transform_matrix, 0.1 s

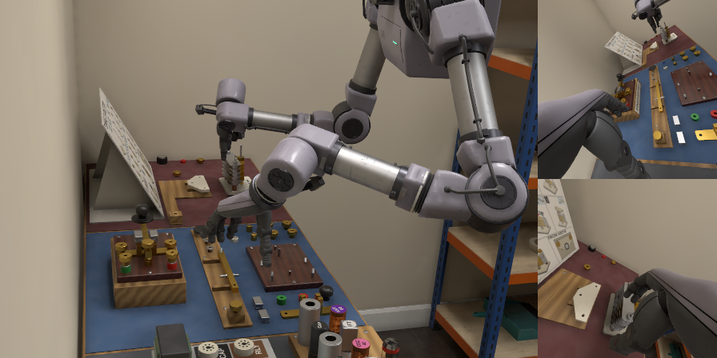R 426 -420 146, 1 -7 -100, -2 -100 7, 65, tips 15 7 124, 24 87 125, 5 87 125, -11 40 66, -27 37 60. L 369 289 188, 3 -4 -100, -64 77 -5, 96, tips 15 12 123, 26 -105 124, 5 -106 125, -16 -106 122, -40 -102 103. Base. Camera 390 1381 721, -5 -94 -34, -100 3 5
right matrix: 1.000 -0.023 0.014 0.426 -0.022 -0.997 -0.068 -0.420 0.016 0.067 -0.998 0.146; gripper: 0.065; thumb: 0.015 0.007 0.124; index: 0.024 0.087 0.125; middle: 0.005 0.087 0.125; ring: -0.011 0.040 0.066; little: -0.027 0.037 0.060
left matrix: -0.768 -0.639 0.033 0.369 -0.640 0.767 -0.041 0.289 0.001 -0.052 -0.999 0.188; gripper: 0.096; thumb: 0.015 0.012 0.123; index: 0.026 -0.105 0.124; middle: 0.005 -0.106 0.125; ring: -0.016 -0.106 0.122; little: -0.040 -0.102 0.103
base: 0.000 0.000 0.000

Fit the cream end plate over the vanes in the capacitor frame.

right matrix: 1.000 -0.026 0.016 0.426 -0.024 -0.997 -0.067 -0.421 0.017 0.067 -0.998 0.146; gripper: 0.084; thumb: 0.015 -0.004 0.124; index: 0.025 0.098 0.125; middle: 0.005 0.098 0.125
left matrix: -0.768 -0.639 0.033 0.369 -0.640 0.767 -0.041 0.289 0.001 -0.052 -0.999 0.189
